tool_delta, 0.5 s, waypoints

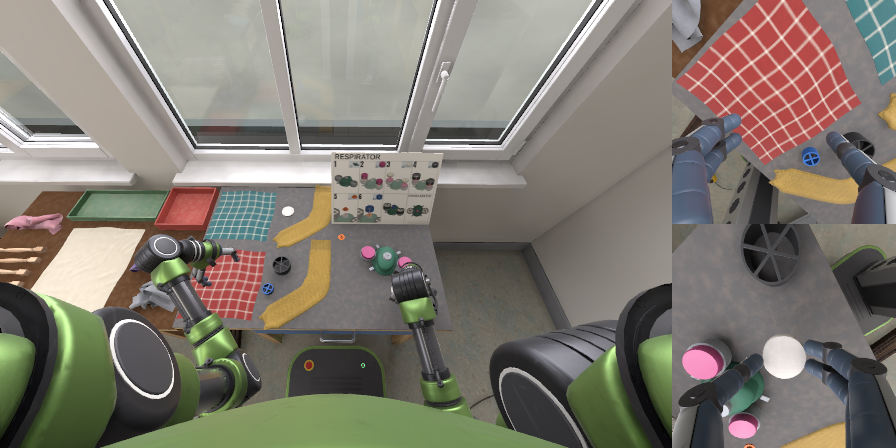R 215 795 248, -1 100 0, -51 0 -86, 44, tips 0 -31 145, 12 29 146, -12 30 146. L -380 749 301, 0 100 0, 71 0 71, 93, tips 0 56 145, 12 -54 146, -12 -54 146. Base. Head 0 57. Camera 1633, 0 84 54, 100 0 0

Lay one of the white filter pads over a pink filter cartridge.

R492426499500500500485t500503500i500499500m500497499 L500500500500500500501t500500500i500500500m500500500 B500500500
